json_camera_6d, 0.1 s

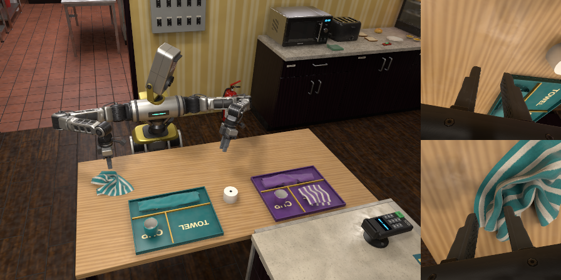R -510 122 1664, -3 83 56, 30 54 -79, 34. L 68 42 1714, -27 92 30, 36 38 -85, 28. Base. Camera 1178, 4 -81 -58
{"right": {"position": [-0.510, 0.122, 1.664], "rotation": [0.954, -0.146, 0.262, 0.299, 0.537, -0.789], "gripper": 0.034}, "left": {"position": [0.068, 0.042, 1.714], "rotation": [0.894, 0.119, 0.433, 0.360, 0.385, -0.850], "gripper": 0.028}, "base": [0.000, 0.000, 0.000]}

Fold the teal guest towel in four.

{"right": {"position": [-0.539, 0.117, 1.680], "rotation": [0.954, -0.140, 0.266, 0.298, 0.557, -0.775], "gripper": 0.031}, "left": {"position": [0.068, 0.042, 1.714], "rotation": [0.894, 0.118, 0.433, 0.360, 0.385, -0.850], "gripper": 0.028}, "base": [0.000, 0.000, 0.000]}
